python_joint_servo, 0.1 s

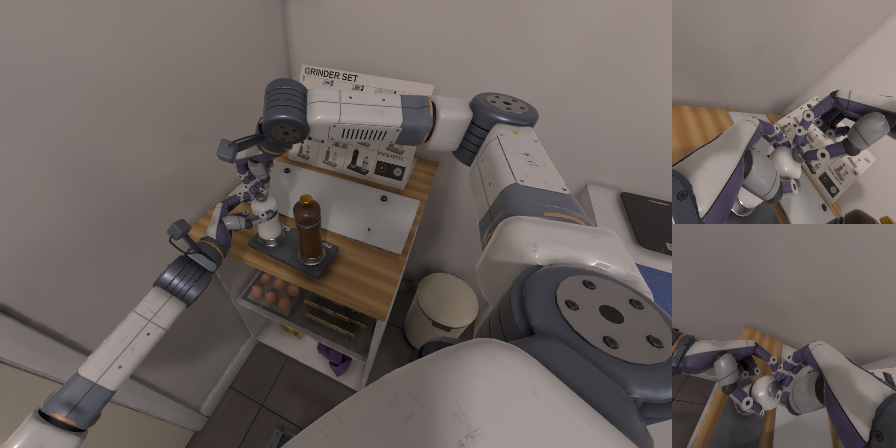R joints 87 53 -82 110 64 -69 47, 577 -191 1038, 1 1 -100, 97 23 1, 9, tips 13 34 125, 24 58 125, 7 57 124, -10 40 66, -21 39 59. L joints 46 14 -67 86 7 -11 126, 575 -187 995, -3 -100 -9, -100 4 -1, 45, tips 15 -14 124, 24 -72 126, 7 -77 125, -10 -43 56, -22 -42 51. Torso joints 707. Base. Head -37 47. Camera 110 -47 1418, 55 -41 -73, -60 -80 0
right.servo_j([1.522, 0.933, -1.438, 1.922, 1.118, -1.198, 0.825])
right.gripper.move(0.009)
right.move_thumb(0.013, 0.034, 0.125)
right.move_index(0.024, 0.058, 0.125)
right.move_middle(0.007, 0.057, 0.124)
right.move_ring(-0.010, 0.040, 0.066)
right.move_little(-0.021, 0.039, 0.059)
left.servo_j([0.807, 0.237, -1.173, 1.506, 0.129, -0.194, 2.200])
left.gripper.move(0.045)
left.move_thumb(0.015, -0.014, 0.124)
left.move_index(0.024, -0.072, 0.126)
left.move_middle(0.007, -0.077, 0.125)
left.move_ring(-0.010, -0.043, 0.056)
left.move_little(-0.022, -0.042, 0.051)
torso.move(0.707)
base.move(0.000, 0.000, 0.000)
head.move(-0.645, 0.820)

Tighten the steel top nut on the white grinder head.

right.servo_j([1.514, 0.810, -1.460, 1.932, 0.934, -1.517, 1.370])
right.gripper.move(0.008)
right.move_thumb(0.016, 0.038, 0.125)
right.move_index(0.024, 0.059, 0.125)
right.move_middle(0.006, 0.063, 0.129)
left.servo_j([0.814, 0.235, -1.182, 1.492, 0.138, -0.192, 2.204])
left.gripper.move(0.030)
left.move_thumb(0.016, -0.044, 0.117)
left.move_index(0.022, -0.060, 0.123)
left.move_middle(0.007, -0.059, 0.120)
left.move_ring(-0.010, -0.042, 0.056)
torso.move(0.706)
